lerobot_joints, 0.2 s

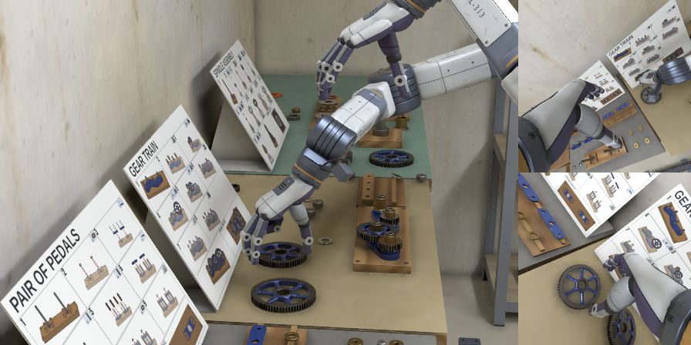R joints 73 -7 -86 66 43 -65 55, 588 194 82, -1 -1 -100, 91 42 -1, 86, tips 15 -4 124, 23 97 126, 6 98 125, -10 40 66, -22 39 60. L joints 99 75 -55 119 87 -100 42, 441 338 417, 0 0 -100, -100 0 0, 96, tips 15 12 123, 21 -106 124, 4 -106 125, -13 -107 122, -28 -104 102. Torso joints 712. Base. Camera 415 1590 727, 14 -93 -33, -99 -14 -2
{"right_j1.pos": 72.7, "right_j2.pos": -7.1, "right_j3.pos": -86.4, "right_j4.pos": 66.2, "right_j5.pos": 42.7, "right_j6.pos": -65.3, "right_j7.pos": 55.2, "right_grip.pos": 90, "right_thumb_x.pos": 15.4, "right_thumb_y.pos": -3.7, "right_thumb_z.pos": 124.2, "right_index_x.pos": 23.3, "right_index_y.pos": 97.4, "right_index_z.pos": 125.6, "right_middle_x.pos": 6.5, "right_middle_y.pos": 98.0, "right_middle_z.pos": 125.2, "right_ring_x.pos": -10.1, "right_ring_y.pos": 39.9, "right_ring_z.pos": 65.9, "right_little_x.pos": -21.7, "right_little_y.pos": 39.1, "right_little_z.pos": 59.8, "left_j1.pos": 98.8, "left_j2.pos": 74.8, "left_j3.pos": -55.0, "left_j4.pos": 119.4, "left_j5.pos": 87.5, "left_j6.pos": -100.2, "left_j7.pos": 42.2, "left_grip.pos": 100, "left_thumb_x.pos": 15.1, "left_thumb_y.pos": 12.0, "left_thumb_z.pos": 123.1, "left_index_x.pos": 21.1, "left_index_y.pos": -105.7, "left_index_z.pos": 124.2, "left_middle_x.pos": 4.0, "left_middle_y.pos": -106.2, "left_middle_z.pos": 125.3, "left_ring_x.pos": -12.5, "left_ring_y.pos": -106.9, "left_ring_z.pos": 121.5, "left_little_x.pos": -28.1, "left_little_y.pos": -104.4, "left_little_z.pos": 102.2, "t1.pos": 712.0, "forward.pos": 0.0, "left.pos": 0.0, "turn_left.pos": 0.0}

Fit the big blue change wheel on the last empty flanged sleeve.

{"right_j1.pos": 72.2, "right_j2.pos": -12.9, "right_j3.pos": -88.1, "right_j4.pos": 56.8, "right_j5.pos": 42.7, "right_j6.pos": -61.5, "right_j7.pos": 54.7, "right_grip.pos": 90, "right_thumb_x.pos": 15.4, "right_thumb_y.pos": -3.7, "right_thumb_z.pos": 124.2, "right_index_x.pos": 23.3, "right_index_y.pos": 97.6, "right_index_z.pos": 125.6, "right_middle_x.pos": 6.5, "right_middle_y.pos": 97.2, "right_middle_z.pos": 125.7, "right_ring_x.pos": -10.2, "right_ring_y.pos": 39.9, "right_ring_z.pos": 66.0, "right_little_x.pos": -21.5, "right_little_y.pos": 39.2, "right_little_z.pos": 59.9, "left_j1.pos": 98.9, "left_j2.pos": 74.6, "left_j3.pos": -55.0, "left_j4.pos": 119.3, "left_j5.pos": 87.5, "left_j6.pos": -100.3, "left_j7.pos": 42.3, "left_grip.pos": 100, "left_thumb_x.pos": 15.1, "left_thumb_y.pos": 12.0, "left_thumb_z.pos": 123.1, "left_index_x.pos": 21.1, "left_index_y.pos": -105.7, "left_index_z.pos": 124.2, "left_middle_x.pos": 4.0, "left_middle_y.pos": -106.2, "left_middle_z.pos": 125.3, "left_ring_x.pos": -12.5, "left_ring_y.pos": -106.9, "left_ring_z.pos": 121.5, "left_little_x.pos": -28.1, "left_little_y.pos": -104.4, "left_little_z.pos": 102.2, "t1.pos": 711.4, "forward.pos": 0.0, "left.pos": -0.2, "turn_left.pos": 0.0}
